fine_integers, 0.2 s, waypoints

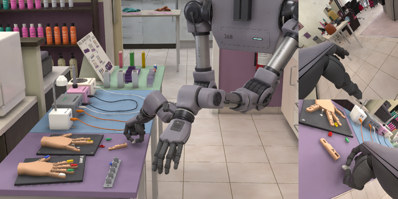R 352 -347 12, 0 -1 -100, -14 -99 1, 1, tips 15 34 108, 22 56 110, 5 44 66, -12 41 59, -27 38 53. L 675 18 139, 14 -4 -99, -99 -11 -14, 96, tips 15 12 123, 26 -105 124, 5 -106 125, -16 -106 122, -40 -102 103. Base. Camera 1730 704 739, -78 -55 -30, -57 82 -2
35243,-34750,1155,31241,-2240,63,139,1534,3371,10823,2171,5646,10976,500,4376,6618,-1156,4120,5853,-2729,3825,5345,67512,1767,13873,-22791,20552,-1987,9600,1503,1198,12309,2592,-10545,12443,500,-10622,12529,-1612,-10634,12168,-3973,-10204,10317,0,0,0

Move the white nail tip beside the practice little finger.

35673,-35099,3068,31273,-1757,66,0,1636,4421,10374,2071,4697,10425,500,4371,6601,-1141,4078,5885,-2724,3907,5317,67524,1764,13879,-22791,20551,-1987,9600,1500,1195,12310,2592,-10540,12445,500,-10616,12531,-1612,-10633,12168,-3972,-10201,10319,11,-4,2
